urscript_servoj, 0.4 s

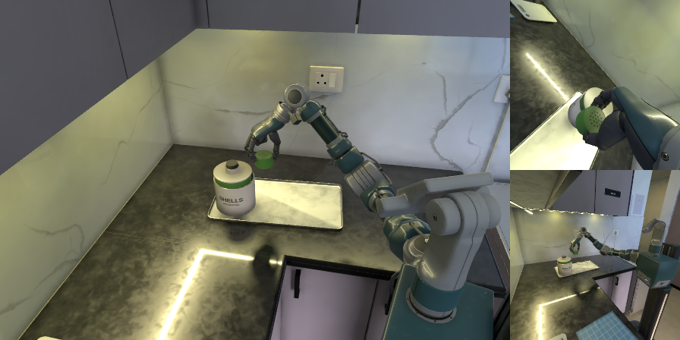R joints 78 55 -28 66 77 -101 -28, 586 -423 229, 0 0 -100, 85 52 0, 48, tips 15 15 124, 24 78 125, 6 79 125, -10 43 56, -22 41 51. Torso joints 604. Base. Camera 111 495 884, 40 -72 -56, -88 -47 -3
servoj([1.3689, 0.9613, -0.4878, 1.1482, 1.3414, -1.7623, -0.4923])
rq_move(126)
set_thumb([0.015, 0.015, 0.124])
set_index([0.024, 0.078, 0.125])
set_middle([0.006, 0.079, 0.125])
set_ring([-0.010, 0.043, 0.056])
set_little([-0.022, 0.041, 0.051])
set_torso([0.604])
set_base([0.000, 0.000, 0.0000])

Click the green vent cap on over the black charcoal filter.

servoj([1.5079, 0.7797, -0.5953, 0.9174, 1.0875, -1.6230, -0.3334])
rq_move(166)
set_thumb([0.018, 0.053, 0.112])
set_index([0.022, 0.059, 0.121])
set_middle([0.006, 0.059, 0.119])
set_little([-0.021, 0.041, 0.051])
set_base([0.000, 0.000, -0.0001])
